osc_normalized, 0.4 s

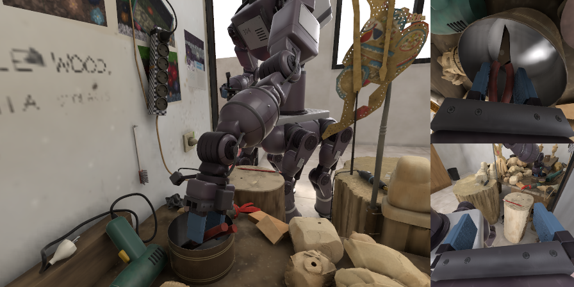R 298 -114 275, 16 99 -7, 98 -15 10, 94. L 753 603 50, 33 24 -91, -86 -32 -39, 40. Camera 868 974 342, -36 -89 -26, -92 39 -6

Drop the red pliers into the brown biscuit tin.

[0.000, 0.001, 0.000, 0.000, 0.000, 0.000, -1.00, 0.000, 0.000, -0.003, 0.000, 0.000, 0.000, -0.19]
